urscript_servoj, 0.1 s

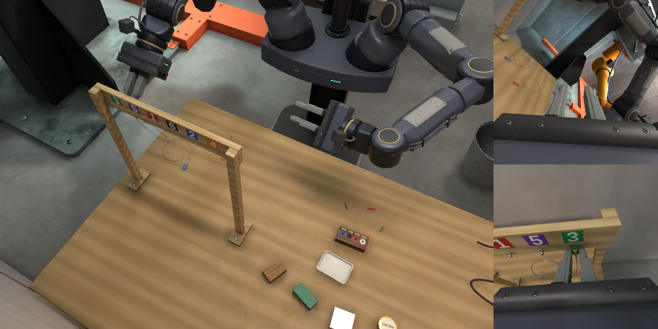R joints -2 29 -6 73 -31 23 16, 713 -317 335, 82 -9 -57, -11 -99 0, 11. L joints 33 69 68 68 2 74 -43, 545 38 267, -24 -96 -14, -70 7 71, 25. Torso joints 501. Camera 1157 190 979, -50 -24 -83, -40 92 -3
servoj([-0.0312, 0.5042, -0.1091, 1.2779, -0.5395, 0.3962, 0.2850]) # right
rq_move(229) # right
servoj([0.5835, 1.2086, 1.1932, 1.1846, 0.0378, 1.2966, -0.7580]) # left
rq_move(196) # left
set_torso([0.501])

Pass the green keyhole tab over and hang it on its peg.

servoj([-0.0328, 0.5057, -0.1114, 1.2792, -0.5406, 0.3930, 0.2876]) # right
rq_move(255) # right
